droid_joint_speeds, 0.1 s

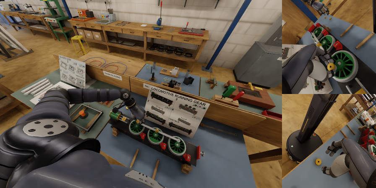R joints 64 83 -127 113 115 -34 -113, 189 -323 77, 0 0 -100, -35 94 0, 38, tips 15 20 125, 24 73 125, 6 73 125, -10 40 66, -21 40 59. L joints 44 61 -71 110 96 -56 -65, 375 185 164, 0 -1 -100, 17 99 -1, 17, tips 15 -27 125, 24 -59 125, 7 -60 125, -10 -44 56, -22 -42 51. Torso joints 901. Base. Camera 121 35 770, 60 30 -74, 45 -89 0

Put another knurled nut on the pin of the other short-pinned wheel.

[-0.53, -0.20, 0.35, -0.21, 0.11, 0.16, -0.15, 0.61, 0.000, 0.000, 0.000, 0.000, 0.000, 0.000, 0.000, 0.000, 0.000, 0.000, 0.000, 0.000, 0.000, 0.000, 0.000, 0.00, 0.00, 0.00, 0.00, 0.00, -0.01, 0.00, 0.97, 0.000, 0.000, 0.000, 0.000, 0.000, 0.000, 0.000, 0.000, 0.000, 0.000, 0.000, 0.000, 0.000, 0.000, 0.000, -0.002, 0.000, 0.000, 0.00]
